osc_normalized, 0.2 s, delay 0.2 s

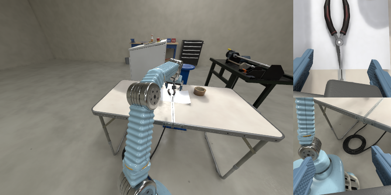R 321 -39 967, -12 83 -55, 99 7 -11, 94. L 569 520 826, 42 27 -86, 55 -84 0, 94. Camera 21 75 1172, 47 70 -54, 83 -56 0

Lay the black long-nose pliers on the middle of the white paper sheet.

[0.000, 0.000, 0.000, 0.000, 0.000, 0.000, -1.00, -0.005, 0.000, 0.002, 0.000, 0.000, 0.000, -1.00]
